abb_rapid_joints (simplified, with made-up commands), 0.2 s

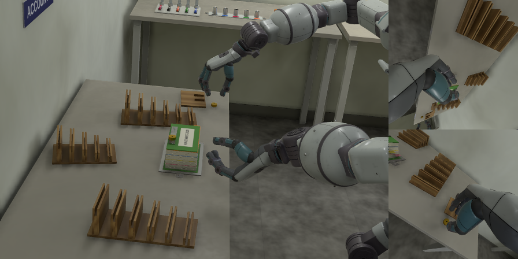R joints 104 87 -90 113 63 -42 33, 659 -494 65, 3 0 -100, 100 9 3, 34, tips 21 31 154, 34 85 155, 9 85 154. L joints 127 68 -126 136 1 -37 -103, 655 164 150, 80 -59 12, -18 -5 98, 22, tips 21 -37 153, 30 -80 155, 6 -79 155. Torso joints 405. Base. Camera 710 1671 907, 1 -91 -42, -100 -5 8
T_ROB_R: MoveAbsJ [104.3,86.7,-89.6,112.8,62.9,-41.7,32.7], v10, fine, tool0;
T_ROB_R: g_MoveTo 33.5;
T_ROB_R: Set_thumb [21.2,31.1,153.7];
T_ROB_R: Set_index [33.6,85.1,154.6];
T_ROB_R: Set_middle [8.7,84.9,154.0];
T_ROB_L: MoveAbsJ [126.7,68.4,-125.9,136.5,0.6,-37.1,-102.7], v10, fine, tool0;
T_ROB_L: g_MoveTo 22.3;
T_ROB_L: Set_thumb [21.1,-36.5,153.2];
T_ROB_L: Set_index [29.9,-79.5,154.6];
T_ROB_L: Set_middle [6.2,-79.0,154.7];
Set_torso [405.4];
Set_base [0.0,0.0,0.0];

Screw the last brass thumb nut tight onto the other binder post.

T_ROB_R: MoveAbsJ [103.8,86.6,-89.8,112.8,61.7,-41.3,34.0], v30, fine, tool0;
T_ROB_R: g_MoveTo 31.2;
T_ROB_R: Set_thumb [21.2,33.1,152.7];
T_ROB_R: Set_index [33.6,83.1,154.6];
T_ROB_R: Set_middle [8.7,82.9,154.0];
T_ROB_L: MoveAbsJ [126.7,68.4,-125.9,136.4,0.5,-37.1,-102.6], v10, fine, tool0;
T_ROB_L: Set_thumb [21.1,-36.6,153.2];
T_ROB_L: Set_index [29.9,-79.7,154.9];
Set_base [-0.1,-0.1,0.0];
